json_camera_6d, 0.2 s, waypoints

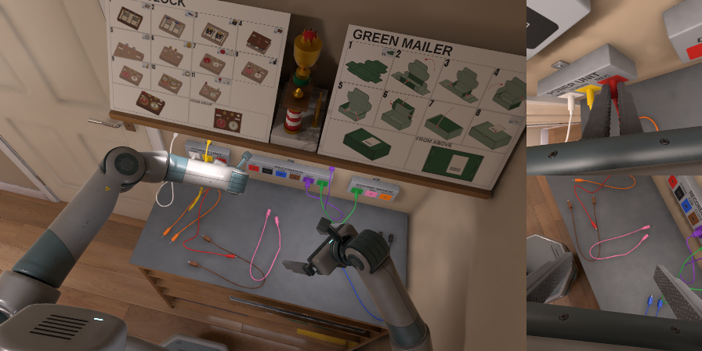R 113 194 996, -40 14 91, 70 -59 40, 128. L -160 -40 1369, -29 -22 93, 82 45 36, 11. Base. Camera 1285, 4 -52 -85
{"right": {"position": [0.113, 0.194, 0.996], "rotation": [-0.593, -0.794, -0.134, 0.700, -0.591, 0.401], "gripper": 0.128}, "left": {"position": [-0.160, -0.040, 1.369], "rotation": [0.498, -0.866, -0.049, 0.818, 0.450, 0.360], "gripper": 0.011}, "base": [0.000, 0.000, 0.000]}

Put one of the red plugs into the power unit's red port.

{"right": {"position": [0.113, 0.194, 0.996], "rotation": [-0.593, -0.794, -0.135, 0.700, -0.591, 0.401], "gripper": 0.128}, "left": {"position": [-0.159, -0.039, 1.368], "rotation": [0.494, -0.867, -0.055, 0.821, 0.445, 0.358], "gripper": 0.030}, "base": [0.000, 0.000, 0.000]}
